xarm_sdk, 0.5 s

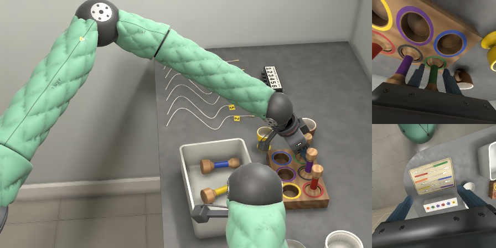R 635 93 299, 0 0 -100, 0 100 0, 110. L 870 622 61, 48 12 -87, -25 97 -1, 46. Camera 527 -444 1131, 1 74 -67, 100 -2 -1
right.set_servo_cartesian([635.1, 92.5, 299.2, -179.9, -0.1, -180.0])
right.set_gripper_position(850)
left.set_servo_cartesian([869.6, 621.9, 61.5, -179.6, 29.8, -165.3])
left.set_gripper_position(355)

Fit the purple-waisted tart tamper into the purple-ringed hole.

right.set_servo_cartesian([635.5, 92.8, 298.9, -179.8, -0.2, -180.0])
left.set_servo_cartesian([853.5, 617.6, 95.9, -179.6, 29.8, -165.3])
